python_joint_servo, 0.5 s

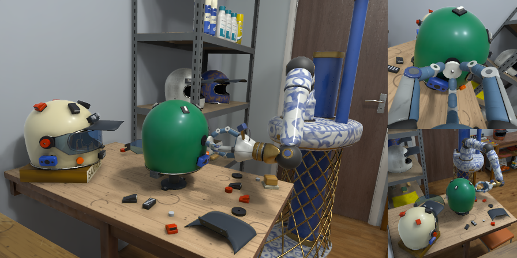R joints -26 76 2 72 95 -95 58, 623 14 194, 34 -94 0, -94 -34 1, 34, tips 0 -25 146, 22 12 146, -21 13 145. Torso joints 589. Base. Camera 1253 650 429, -63 -74 -21, -77 64 5
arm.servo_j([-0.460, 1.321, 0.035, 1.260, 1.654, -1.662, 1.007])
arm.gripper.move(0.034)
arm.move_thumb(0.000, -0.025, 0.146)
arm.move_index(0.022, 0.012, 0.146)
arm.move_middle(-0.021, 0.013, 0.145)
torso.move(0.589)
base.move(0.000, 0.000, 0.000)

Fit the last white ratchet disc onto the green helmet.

arm.servo_j([-0.433, 1.316, 0.022, 1.275, 1.636, -1.634, 1.014])
arm.gripper.move(0.019)
arm.move_thumb(0.000, -0.021, 0.144)
arm.move_index(0.017, 0.009, 0.144)
arm.move_middle(-0.017, 0.010, 0.144)
